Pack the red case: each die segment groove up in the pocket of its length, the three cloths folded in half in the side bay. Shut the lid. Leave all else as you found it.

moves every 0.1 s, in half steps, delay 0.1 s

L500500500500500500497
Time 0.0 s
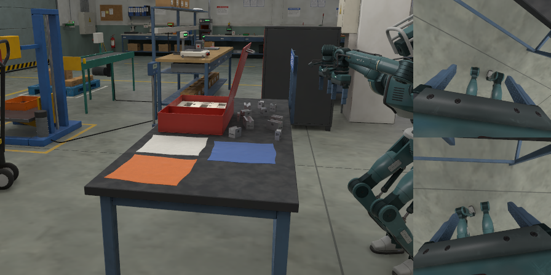C516 R663591791500600500492500600110e696547859 L657591717500600500491501600110e703547659

R509504510500502500500 L506506501500502500500
R523512523500506500500 L516516503500506500492
R538520543500510500500 L528528506500510500500
R551526558500512500500 L538540508500514500494
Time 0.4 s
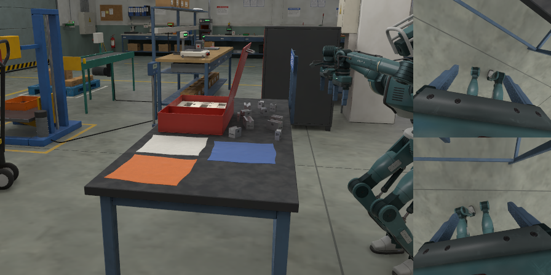C516 R666592795499600500495500600110e697548862 L659593717500600499494501600101e703548658

R560530566500514500500 L542546510500518500500
R565532571501516498500 L544548509500518500494
R565534571501516498500 L546548510500518500500
R563534570501516498500 L546548510500518500494
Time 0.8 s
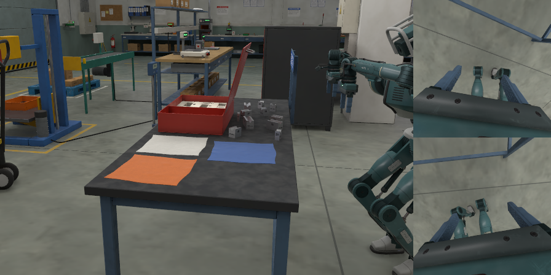C516 R677598807499600500504500600110e709554875 L667601719500600499505501600089e705552654

R561532569501514498500 L544548509500518500500
R561532569501514498500 L542548508500518500494e505512489
R564532568500516500500 L544548509500518500500
R563532570500516500500 L546548510500516500500
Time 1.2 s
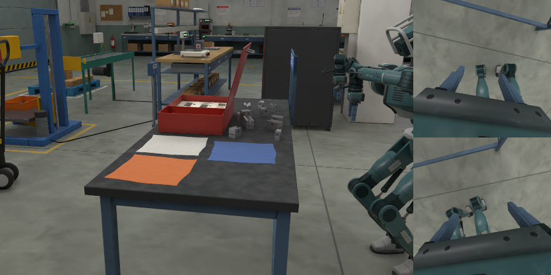C516 R692606824500600500517500599110e726565887 L678613721500600499520501598077e705556652

R555528559501512498500 L541542507501514498500
R541522545501510498500 L528532506501512498500
R525514527501506498500 L516518503500508500500
R510506511 L508508501500502500497
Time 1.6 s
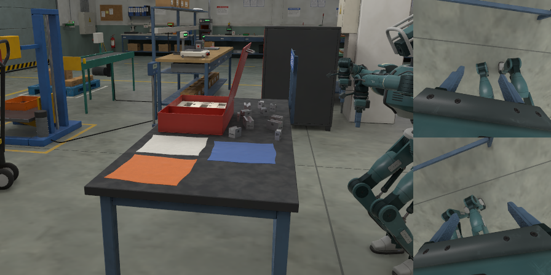C516 R702611836500600500526500597110e746577892 L685621723500600500530500595077e705559650

R501500503 L502502501500500500500
hold
hold
hold
L500498500
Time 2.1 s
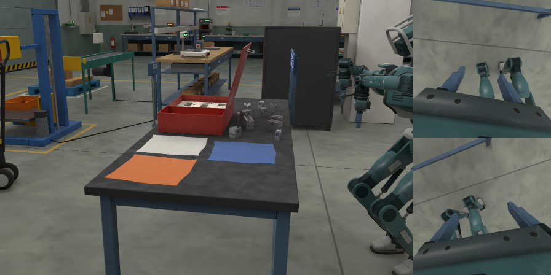C516 R703612836500600500526500597110e748579892 L686622723500600500531500595074e705560650

R500492500e500494500 L500490500e501488498
R500478500e500480500 L500476500e501474498
R500462500e500464500 L500464500e501462498
R500452500e498456499 L500454500e503456499
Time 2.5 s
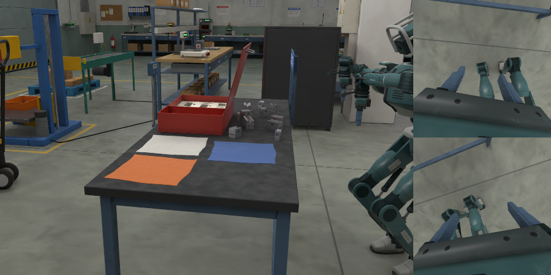C516 R703608837500600500526500597110e748577892 L686618723500600500531500595074e705557651

R500452500e496460500 L500452500e503458499
R500460500e498466499 L500458500e501464498
R500462500e500464500 L500462500e501464498
R500464500e500464500 L500466500e501464498
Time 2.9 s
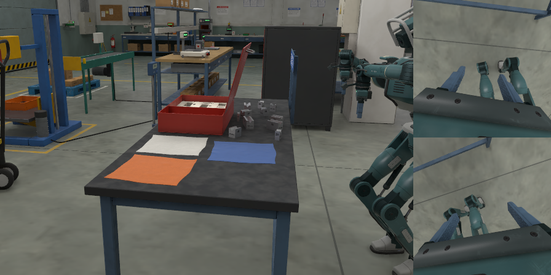C516 R703598837500600500526500597110e748568892 L686608723500600500531500595074e706548650

R501468498e500466500 L500468500e500466500
R498468499e500466500 L500468500e500466500
R500466500e500466500 L500466500e500466500
R500466500e500466500 L500464500e500466500
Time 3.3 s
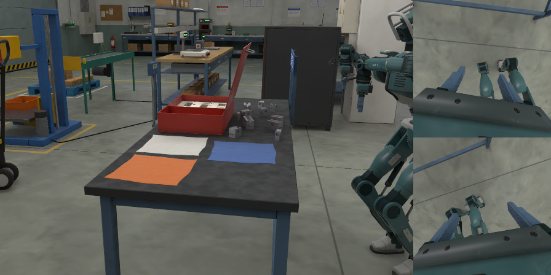C516 R703591836500600500526500597110e748561892 L686601723500600500530500595074e706541650

R500468500e502466501 L500466500e500466500
R500468500e502466501 L500468500e500466500
R500468500e502468501 L500468500e500468500
R500474500e504470500 L500474500e498472499
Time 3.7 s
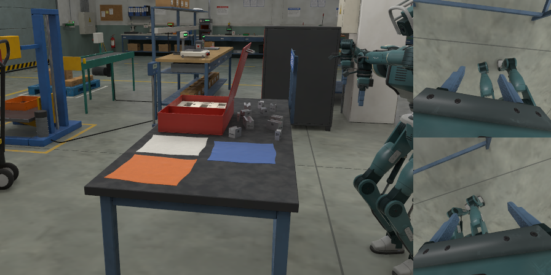C516 R703584836500600500526500597110e748553892 L686594723500600500530500595074e706533650

Re504480500 Le498480499
hold
L500502500
hold
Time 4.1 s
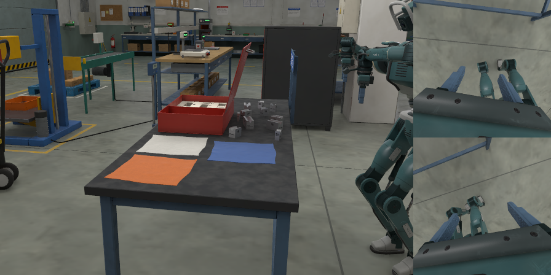C516 R703582836500600500526500597110e748549892 L686592723500600500530500595074e705529650

hold
hold
B503502498
B507506494
B512510489
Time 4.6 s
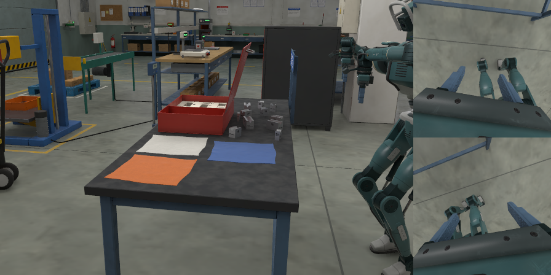C516 R702582836500600500526500596110e748549892 L685591723500600500531500595074e705529650

B518515485
B523519481
B528522477
B531525474
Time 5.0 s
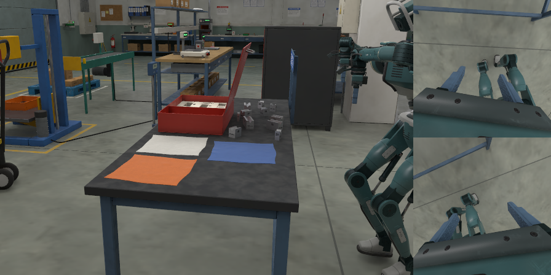C516 R699582832500600500531500595110e747549887 L676591719500600500535500594074e694529647

B535528471
B539531468
B542533465
B544534464
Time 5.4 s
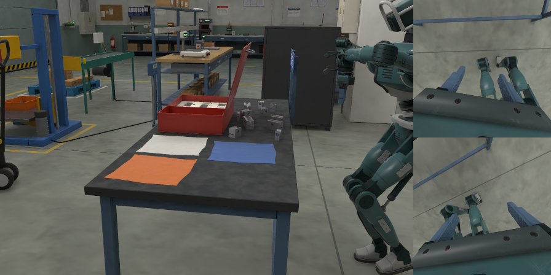C516 R691582825500600500539500592110e744549875 L658591714500600500544500590074e670529641

B546535462
B547536461
B547537461
B547537461
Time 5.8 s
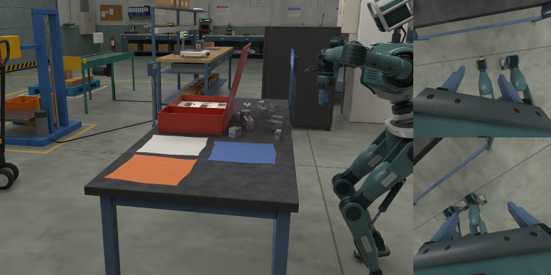C516 R680582817500600500550500587110e739549861 L635592711500600500554500584074e639529637

B547537461
B546535462
B544534464
B541532466
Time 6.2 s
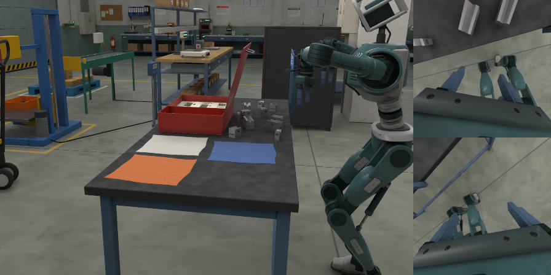C516 R668582810500600500559500581110e732549847 L611592710500600500563500578074e607529636

B537530469
B534527472
B530524475
B526521478
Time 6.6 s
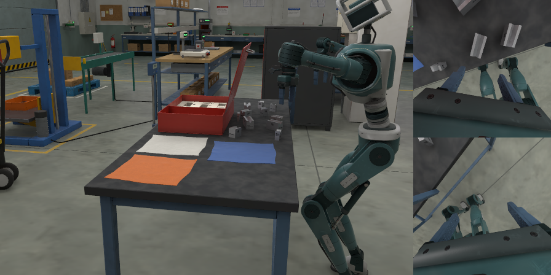C516 R658582806500600500566500575110e725549836 L593592711500600500570500572074e581529638

B521517482
B516513486
B511509491
B506505495
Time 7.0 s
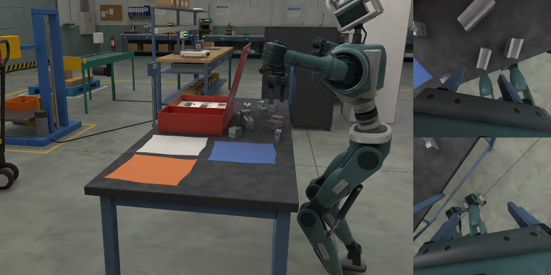C516 R653582804500600500570500571110e720549831 L582592713500600500573500568074e565529640

hold
hold
hold
hold
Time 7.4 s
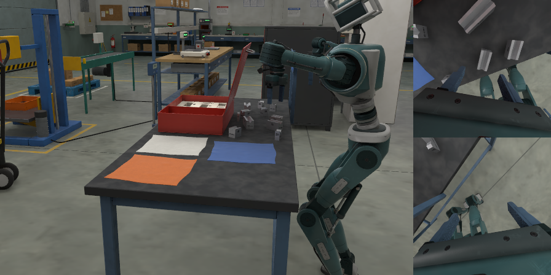C516 R652582804500600500570500571110e720549830 L582591713500600500574500568074e563529640

hold
L502518501
L501538503
L503560503
L502574505
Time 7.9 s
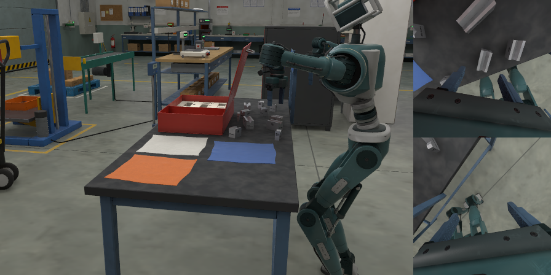C516 R652582803500600500570500571110e720549830 L582594713500600500574500568074e562531641

L505582504
L505580504
L505568504502502501500e495530515
L503554503
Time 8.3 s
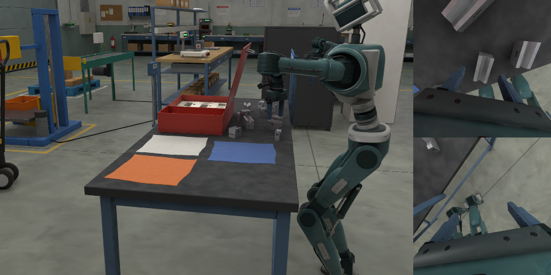C516 R652582803500600500570500571110e720549830 L583612714500600499574500568074e560540644

L501538503
L499526502
L499512502
L500504500
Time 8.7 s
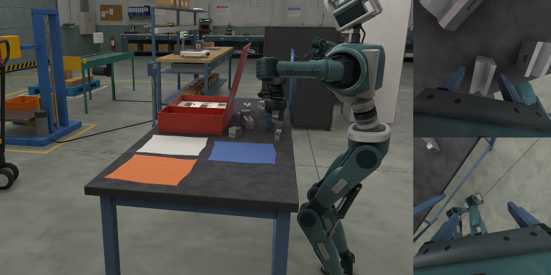C516 R652582803500600500570500571110e720549830 L583621714500600500574500567074e560544646

hold
L500500500500500500460
L500500500500500500460
L500500500500500500460
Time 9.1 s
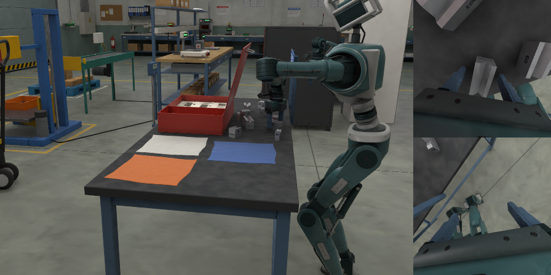C516 R652582803500600500570500571110e720549830 L583622714500600500574500567067e560544646

L500500500500500500460
L500498500500500500460
L500498500500500500460
L502500501501500498464
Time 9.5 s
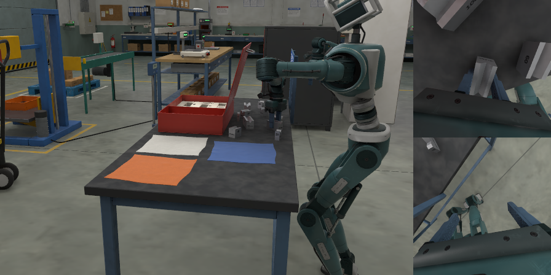C516 R652582803500600500570500571110e720549830 L583622714500600500574500567036e560544646

hold
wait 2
L502478501500498500500
L501454498501496498500
L495424491500494500500
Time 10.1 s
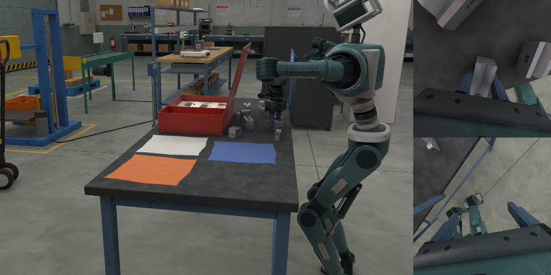C516 R652582803500600500570500571110e720549830 L583621714500600500574500568036e560544646

L490410474500490500500
L478432446500486500500e520464430
L465466421500482500500e530484404
L460488408500482500500e539502397
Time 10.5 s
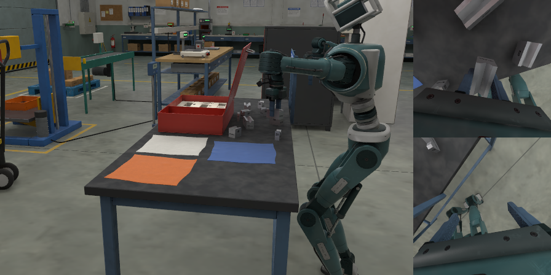C516 R652582804500600500570500571110e720549830 L581606709500600500569500573036e562537637

L459494405500482500500e548508392
L459494405499482502500
L459494405497482501500
L459494405500482500500
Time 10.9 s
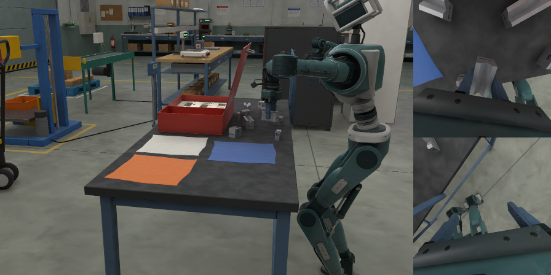C516 R652582803500600500570500571110e719549830 L572605689500600500558499581036e572538614

L459494405500482500500
L459494405499482502500
L459494405497482501500
L454494407498482499500
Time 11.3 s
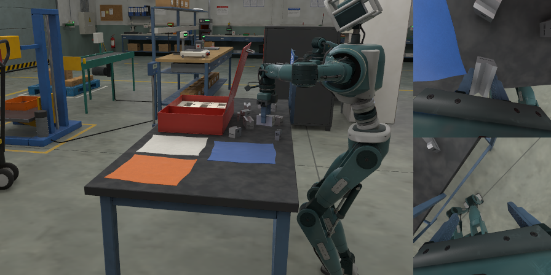C516 R652582803500600500570500571110e719549830 L565604671501600501549499587036e587543597

L448496411500484500500
L440500419499486502500
L435502425499488502500
L428504431500490500500
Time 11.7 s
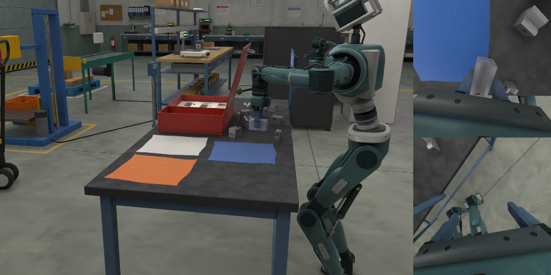C516 R652582803500600500570500571110e719549830 L553605649500600500536500593036e598546589

L425504432500490500500
L425504432499490502500
L425504432499490502500
L425504434499490502500
